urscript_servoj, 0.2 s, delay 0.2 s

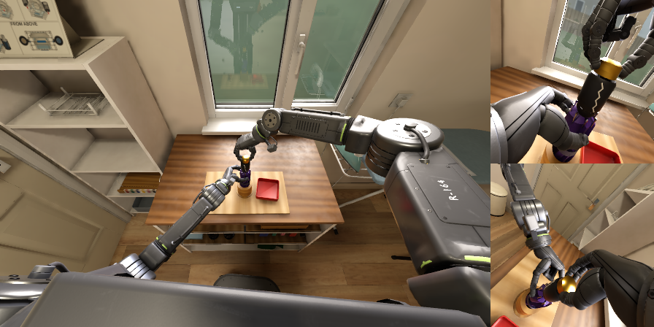R joints 85 17 -104 73 115 -46 -45, 541 39 267, 0 -2 -100, 3 100 -2, 22, tips 13 20 104, 20 56 106, 6 55 105, -8 34 48, -18 33 44. L joints 6 18 -33 95 -8 -27 100, 538 46 162, 41 -76 -50, -88 -47 0, 41, tips 14 -10 105, 20 -64 106, 5 -64 105, -8 -36 47, -18 -35 43. Torso joints 879. Base. Head 5 52. Camera 130 5 762, 61 5 -79, 8 -100 0
servoj([1.4844, 0.2988, -1.8067, 1.2796, 2.0119, -0.7945, -0.7882]) # right
rq_move(184) # right
set_thumb([0.013, 0.020, 0.104]) # right
set_index([0.020, 0.056, 0.106]) # right
set_middle([0.006, 0.055, 0.105]) # right
set_ring([-0.008, 0.034, 0.048]) # right
set_little([-0.018, 0.033, 0.044]) # right
servoj([0.1066, 0.3216, -0.5821, 1.6658, -0.1366, -0.4667, 1.7450]) # left
rq_move(127) # left
set_thumb([0.014, -0.010, 0.105]) # left
set_index([0.020, -0.064, 0.106]) # left
set_middle([0.005, -0.064, 0.105]) # left
set_ring([-0.008, -0.036, 0.047]) # left
set_little([-0.018, -0.035, 0.043]) # left
set_torso([0.879])
set_base([0.000, 0.000, 0.0000])
set_head([0.0803, 0.9061])

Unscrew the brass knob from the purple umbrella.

servoj([1.3994, 0.0766, -1.6599, 0.8097, 2.1780, -1.3455, -1.5949]) # right
rq_move(232) # right
set_thumb([0.014, 0.036, 0.100]) # right
set_index([0.018, 0.046, 0.103]) # right
set_middle([0.005, 0.050, 0.103]) # right
set_ring([-0.008, 0.035, 0.048]) # right
set_little([-0.018, 0.034, 0.043]) # right
servoj([0.1068, 0.3220, -0.5834, 1.6701, -0.1347, -0.4704, 1.7449]) # left
rq_move(173) # left
set_thumb([0.016, -0.039, 0.098]) # left
set_index([0.019, -0.048, 0.102]) # left
set_middle([0.006, -0.052, 0.102]) # left
set_ring([-0.008, -0.035, 0.048]) # left
set_torso([0.878])
